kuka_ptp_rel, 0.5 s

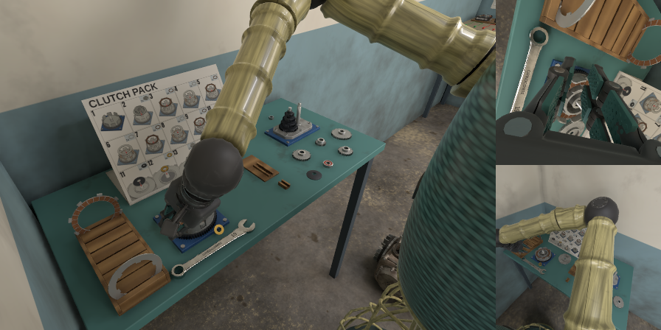R joints 111 -5 72 111 73 75 31, 563 289 126, 52 5 -85, 86 -3 52, 20. Torso joints 638. Base. Camera 179 522 597, 51 -62 -60, -78 -63 -1

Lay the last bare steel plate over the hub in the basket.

PTP_REL {A1 -8.22, A2 -6.92, A3 9.42, A4 -25.30, A5 27.78, A6 6.11, A7 -16.12}
